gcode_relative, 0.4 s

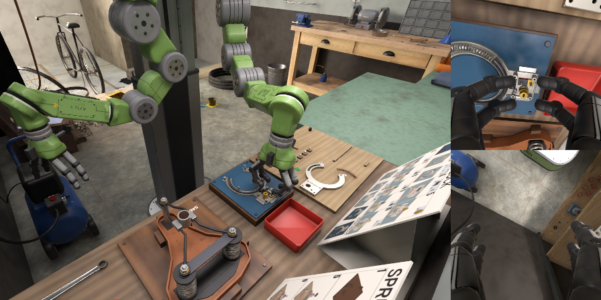R 69 -525 844, 0 0 -100, 87 50 0, 126, tips 18 -74 147, 18 74 147, -18 74 147, -18 -74 147. L 552 -104 857, 2 -11 -99, 99 10 1, 27, tips 18 22 131, 18 -21 130, -18 -21 130, -18 21 130. Base. Camera 838 -564 1365, -59 57 -58, 69 72 1

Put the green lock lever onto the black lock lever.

T2 G91 G1 X0.4 Y72.4 Z0.4 A-7.2 B-1.1 C27.3 S26.9
